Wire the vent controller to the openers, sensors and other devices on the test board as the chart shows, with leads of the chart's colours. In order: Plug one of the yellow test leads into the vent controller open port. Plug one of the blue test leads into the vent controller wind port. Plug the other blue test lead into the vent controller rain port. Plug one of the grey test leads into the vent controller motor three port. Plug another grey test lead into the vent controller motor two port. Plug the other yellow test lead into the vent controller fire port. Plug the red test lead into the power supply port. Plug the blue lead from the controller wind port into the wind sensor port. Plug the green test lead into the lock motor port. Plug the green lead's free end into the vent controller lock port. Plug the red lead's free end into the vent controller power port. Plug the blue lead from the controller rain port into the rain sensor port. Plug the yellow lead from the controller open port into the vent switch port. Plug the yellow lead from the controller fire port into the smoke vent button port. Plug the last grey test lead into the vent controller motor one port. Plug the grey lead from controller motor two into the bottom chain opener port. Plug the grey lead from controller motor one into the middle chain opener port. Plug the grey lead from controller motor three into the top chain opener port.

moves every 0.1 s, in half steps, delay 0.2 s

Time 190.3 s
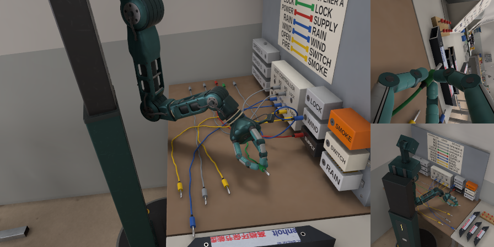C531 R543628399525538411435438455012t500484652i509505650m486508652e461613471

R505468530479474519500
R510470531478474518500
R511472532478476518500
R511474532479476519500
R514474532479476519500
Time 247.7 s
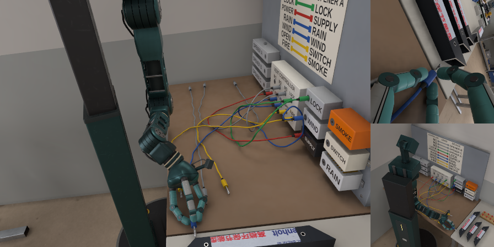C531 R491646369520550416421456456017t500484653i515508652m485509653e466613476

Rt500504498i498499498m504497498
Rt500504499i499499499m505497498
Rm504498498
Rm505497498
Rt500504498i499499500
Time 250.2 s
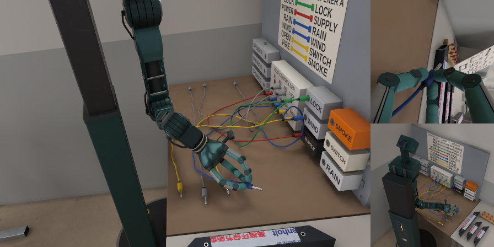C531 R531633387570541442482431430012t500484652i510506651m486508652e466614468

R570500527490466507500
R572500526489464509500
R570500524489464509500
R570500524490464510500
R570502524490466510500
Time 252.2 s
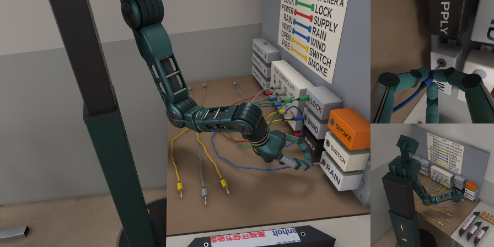C531 R576634402586549487538421451012t500484652i510506651m486508652e488608447

R511500500
hold
R501500501t500504499m503498499
hold
hold
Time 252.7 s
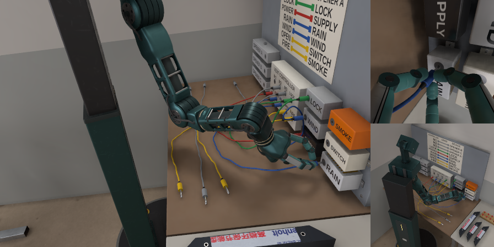C531 R579634402586549487538421451012t500484652i510506651m486508652e490607446

hold
Rt500506497i497498498m507495496
R501502499t500508495i494496496m510493494
R506502500t500507497i496498498m509494496
R508502500t500506497m508495496
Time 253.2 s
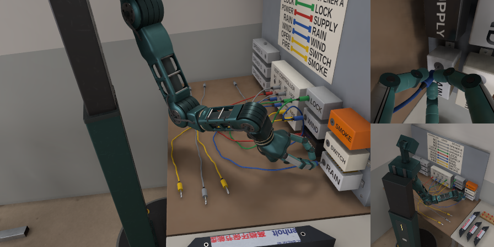C531 R579634402586549487538421451011t500485652i508505650m486508652e490607446

R513500501t500507497i499500499m509494495
R516500501500498500500t500509496i497498498m511493494
R516500501t500510495i495497497m513492493
Rt500512494i494497496m515491492
Rt500514493i493496495m516490490
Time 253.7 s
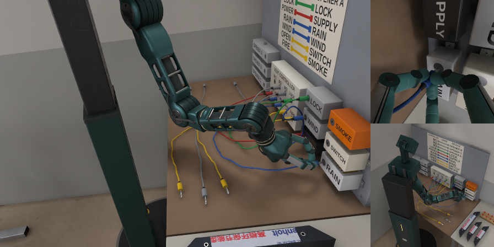C531 R580634402586550487538422451007t500485652i505503647m487508651e491606445

Rt500515492i492495494m518489489
Rm518489489
Rt500513493i493496495m516490490
Rt500506497i497498498m508495496
Rt500499500i501500500m500500501
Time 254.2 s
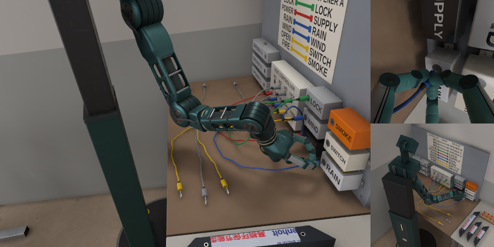C531 R581634403586549487538421451006t500486651i503502646m487508651e491606445

Rt500499500i501501500m499501500
Rt500499500i502501501m499501500
Rt500498500i503502501m498501500
Rt500496500i504502501m497502500
Rt500496500m497502500
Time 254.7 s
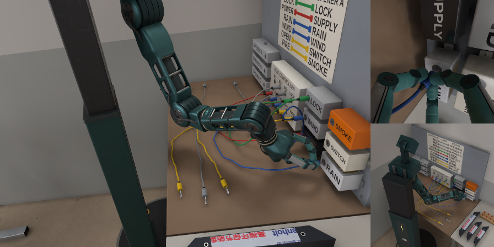C531 R582634403586549488538421451010t500483652i505503646m485509652e492606445

Ri504503501
Ri507504503
Rt500499500i509505504
R496504499501496490500i508504504
R491510495501492476500t500499501i505503503
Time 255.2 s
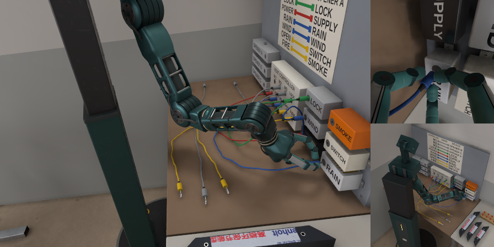C531 R582634403586549488538421451020t500479652i512507649m482511652e492606445

R486514492500490467500m499500501
R484512491500488465500i502501501
R488508495502492474500
R494504497
R499502501500500497500
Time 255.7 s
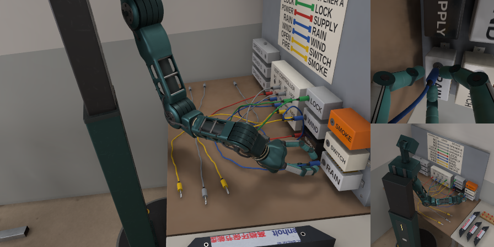C531 R579636401596529495523415453027t500478653i518511653m481511653e486608446

Rt500502500i499499500m502499500
Rt500506500i495497500m505497500
hold
Rt500506500i495497500m505497500
Rt500506500i495497500m505497500
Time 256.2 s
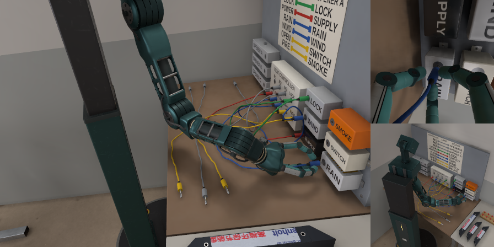C531 R579636401597526495521414453021t500482653i516509653m483510653e485608446

Rt500506500i495497500m505497500
Rt500501499i500500499m506497499
R501500499t500507496i491495495m509495495
Rt500515492i481489488m518490488
Rt500517491i479488487m519489487
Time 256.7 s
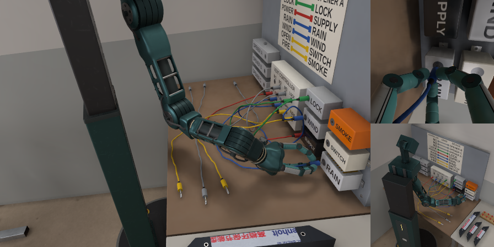C531 R579636401596526495521414453013t500486653i514508653m488507654e485608446

hold
R504500501
R510500501t500515492
R517500499t500516491i480488487m519489487
R521500501t500518490i477487485m521488485
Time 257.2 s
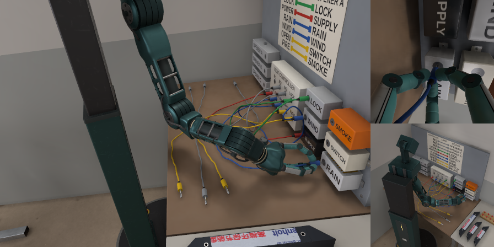C531 R580636401597526496521414453010t500488652i512507652m489506653e485608446

R524500501t500520489i475485483m524486483
R530500500t500521487i474485481m525486481
R533500500t500521488i474485482
R533500500
R524500501
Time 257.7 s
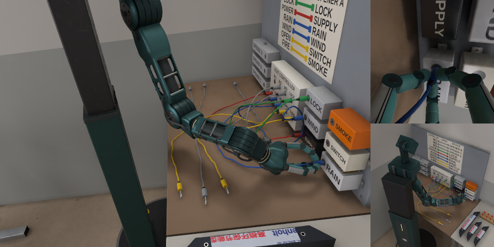C531 R582636401596526495521414453009t500488652i512507652m489506652e487608445

hold
R515500498
R507500498
R504500498
hold
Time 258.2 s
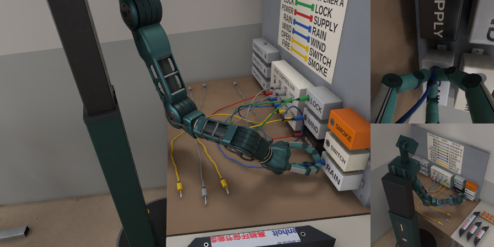C531 R583636401596526496521414453009t500488652i512507652m489506652e488607445

hold
Rt500514493i482490489m517490489
Rt500503498i495497498m504497498
Rt500499500i501500500m499500500
Rt500499500m499501500
Rt500499500i501501500m499501500
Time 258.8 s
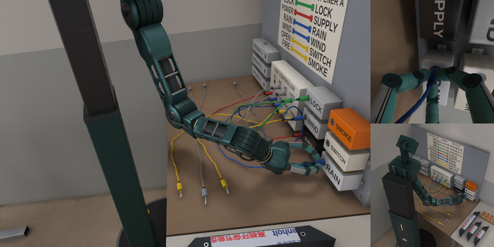C531 R583636401596526496521414453011t500487652i513507652m488507652e487607445

Rt500498500i502501500m498501500
Rt500493500i506503500m494503500
Rt500493500i507504500
Ri505503500
Ri501501500
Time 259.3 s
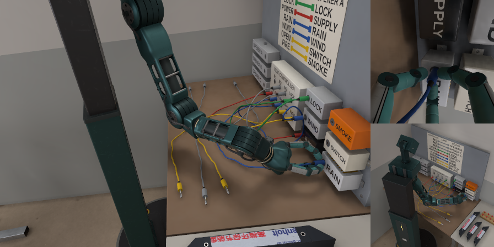C531 R584636401596526495521414453021t500481653i517510652m484509652e488607445

R499500501
R496498502
R489492503
R477482504
R466472507
R456464506
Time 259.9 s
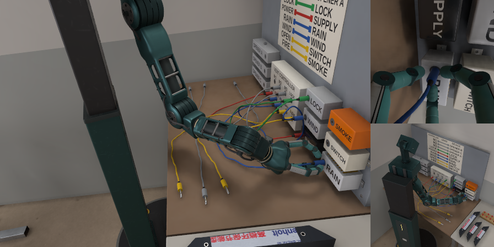C531 R583635402596526495521414453027t500478653i519511652m481511652e487608445

R442462506
R427464508
R415470511501502499500
R416480514506510500500
R423488515510520498500
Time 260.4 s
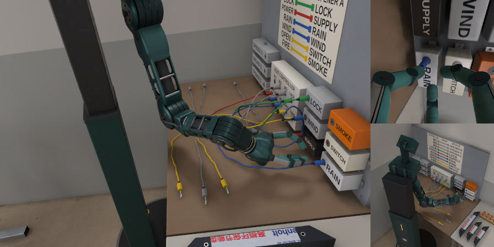C531 R569627403596526495521414453027t500478653i519511652m481511652e480610450

R434494515513528495500
R442498515515532495500
R447498513515534495500
R450500513514534497500
R451502514515534498500
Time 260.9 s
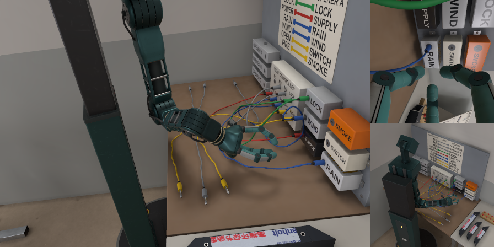C531 R550624406594526480510419442027t500478653i519511652m481511652e468613464

R452504513515534498500
R457504511515534495500
R458506510515534495500
R459506511514534497500
R459506511514534497500
